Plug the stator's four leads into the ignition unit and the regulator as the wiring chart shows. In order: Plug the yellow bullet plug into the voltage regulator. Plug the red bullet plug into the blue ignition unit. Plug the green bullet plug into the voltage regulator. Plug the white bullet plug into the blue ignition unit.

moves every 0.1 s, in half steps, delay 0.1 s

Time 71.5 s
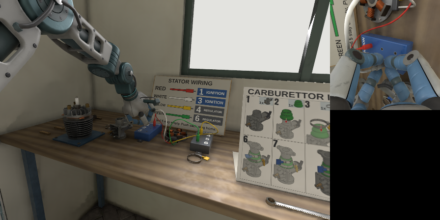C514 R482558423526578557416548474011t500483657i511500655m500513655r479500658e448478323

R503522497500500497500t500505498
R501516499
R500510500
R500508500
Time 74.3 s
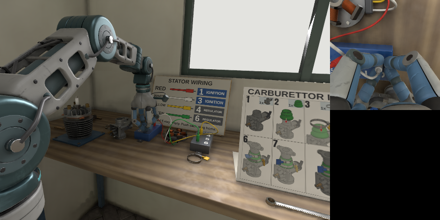C514 R482564423507600505410509457008t500484657i510500655m500511655r479500658e458486352

R500522497501500499500
hold
hold
R497508497t500506497i495500497m500495497r512500495
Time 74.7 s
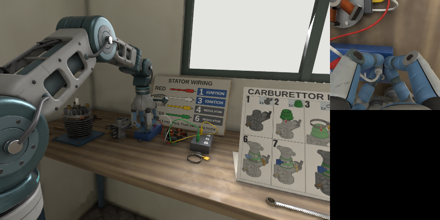C514 R482566423508599507410510457008t500484657i510500655m500511655r479500657e458486351

hold
R497510497500500500500r513500495
R497512497504500499500t500507497i494500497m500493497r514500494e499506490
R497514497506500497500t500508496i492500496m500492496r515500493e496506484
R499514496504500499500t500509496m500491496r516500493
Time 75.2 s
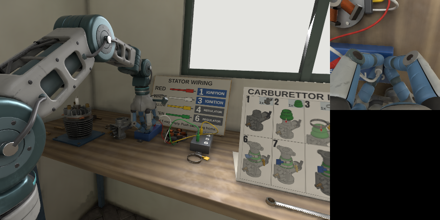C514 R482566423509599511410513458008t500484657i509500655m500511655r480500657e457487349

Rr515500493
Rm500492496
R499514499t500508496i493500496m500493496
Rr514500494
R499516499t500507497
R499518499t500508497
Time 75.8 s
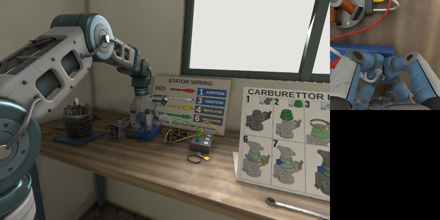C514 R482566423509599512410514458007t500484656i509500655m500511655r480500657e457486348

R497520497t500508496r515500493
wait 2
R499522499i492500496m500492496
R499524499t500510495i490500494m500490494r517500492
Rm500489494r518500491
Rt500511495i489500493
